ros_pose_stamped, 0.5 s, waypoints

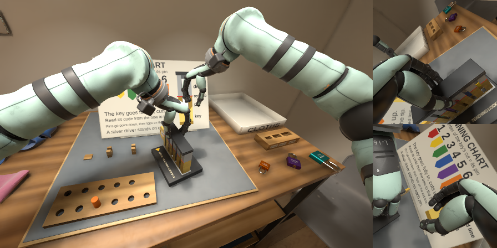R 632 -163 188, -10 1 -100, 84 54 -7, 27, tips 12 20 105, 18 59 105, 4 60 106. L 564 -105 127, -4 -3 -100, -28 96 -2, 27, tips 14 -14 106, 19 -53 106, 4 -54 104. Base. Head -16 17. Camera 257 -26 374, 78 -26 -57, -26 -96 9
right_pose: {position: {x: 0.6317, y: -0.1632, z: 0.1881}, orientation: {x: -0.479, y: -0.877, z: 0.017, w: 0.045}}
right_gripper: {position: 0.0272}
right_thumb: {thumb_x: 0.0121, thumb_y: 0.0196, thumb_z: 0.1050}
right_index: {index_x: 0.0179, index_y: 0.0592, index_z: 0.1054}
right_middle: {middle_x: 0.0039, middle_y: 0.0597, middle_z: 0.1055}
left_pose: {position: {x: 0.5643, y: -0.1046, z: 0.1273}, orientation: {x: 0.141, y: -0.990, z: 0.011, w: 0.021}}
left_gripper: {position: 0.0268}
left_thumb: {thumb_x: 0.0141, thumb_y: -0.0143, thumb_z: 0.1060}
left_index: {index_x: 0.0194, index_y: -0.0529, index_z: 0.1059}
left_middle: {middle_x: 0.0042, middle_y: -0.0545, middle_z: 0.1038}
base: {forward: 0.0000, left: 0.0000, turn_left: 0.000}
head: {pan: -0.275, tilt: 0.290}

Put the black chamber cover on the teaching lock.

right_pose: {position: {x: 0.6323, y: -0.1629, z: 0.1879}, orientation: {x: -0.478, y: -0.877, z: 0.017, w: 0.045}}
right_gripper: {position: 0.0274}
right_thumb: {thumb_x: 0.0123, thumb_y: 0.0193, thumb_z: 0.1051}
right_index: {index_x: 0.0178, index_y: 0.0593, index_z: 0.1054}
left_pose: {position: {x: 0.5637, y: -0.1066, z: 0.1273}, orientation: {x: 0.146, y: -0.989, z: 0.009, w: 0.036}}
left_gripper: {position: 0.0126}
left_thumb: {thumb_x: 0.0151, thumb_y: -0.0250, thumb_z: 0.1045}
left_index: {index_x: 0.0183, index_y: -0.0442, index_z: 0.1032}
left_middle: {middle_x: 0.0037, middle_y: -0.0523, middle_z: 0.1030}
base: {forward: -0.0001, left: 0.0001, turn_left: 0.001}
head: {pan: -0.270, tilt: 0.292}
